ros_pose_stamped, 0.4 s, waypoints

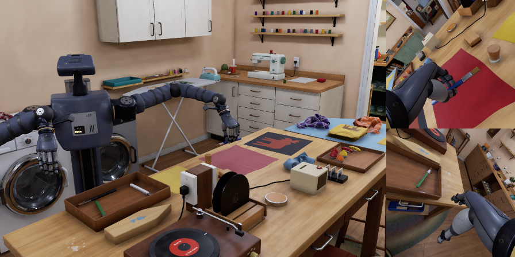R 485 -153 152, 0 0 -100, 100 0 0, 96, tips 15 -12 123, 21 106 124, 4 106 125, -13 107 122, -28 104 102. L 343 697 101, 0 -1 -100, -98 -20 0, 10, tips 15 -33 124, 20 -59 126, 4 -58 125, -13 -56 122, -28 -55 110. Base. Camera 1966 -92 734, -90 33 -30, 35 94 -2
right_pose: {position: {x: 0.4849, y: -0.1527, z: 0.1518}, orientation: {x: -0.707, y: -0.707, z: 0.000, w: 0.000}}
right_gripper: {position: 0.0960}
right_thumb: {thumb_x: 0.0149, thumb_y: -0.0120, thumb_z: 0.1231}
right_index: {index_x: 0.0211, index_y: 0.1056, index_z: 0.1242}
right_middle: {middle_x: 0.0039, middle_y: 0.1063, middle_z: 0.1253}
right_ring: {ring_x: -0.0125, ring_y: 0.1067, ring_z: 0.1216}
right_little: {little_x: -0.0282, little_y: 0.1043, little_z: 0.1022}
left_pose: {position: {x: 0.3429, y: 0.6974, z: 0.1007}, orientation: {x: 0.776, y: -0.631, z: 0.002, w: 0.002}}
left_gripper: {position: 0.0100}
left_thumb: {thumb_x: 0.0150, thumb_y: -0.0334, thumb_z: 0.1243}
left_index: {index_x: 0.0204, index_y: -0.0588, index_z: 0.1256}
left_middle: {middle_x: 0.0036, middle_y: -0.0580, middle_z: 0.1251}
left_ring: {ring_x: -0.0127, ring_y: -0.0559, ring_z: 0.1216}
left_little: {little_x: -0.0280, little_y: -0.0547, little_z: 0.1095}
base: {forward: 0.0000, left: 0.0000, turn_left: 0.000}

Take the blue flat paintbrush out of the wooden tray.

right_pose: {position: {x: 0.4851, y: -0.1528, z: 0.1517}, orientation: {x: -0.707, y: -0.707, z: 0.000, w: 0.000}}
left_pose: {position: {x: 0.3351, y: 0.7206, z: 0.0544}, orientation: {x: 0.793, y: -0.609, z: -0.001, w: 0.000}}
left_gripper: {position: 0.0000}
left_thumb: {thumb_x: 0.0131, thumb_y: -0.0444, thumb_z: 0.1203}
left_index: {index_x: 0.0206, index_y: -0.0520, index_z: 0.1233}
left_middle: {middle_x: 0.0040, middle_y: -0.0549, middle_z: 0.1235}
left_ring: {ring_x: -0.0125, ring_y: -0.0553, ring_z: 0.1211}
left_little: {little_x: -0.0280, little_y: -0.0546, little_z: 0.1095}
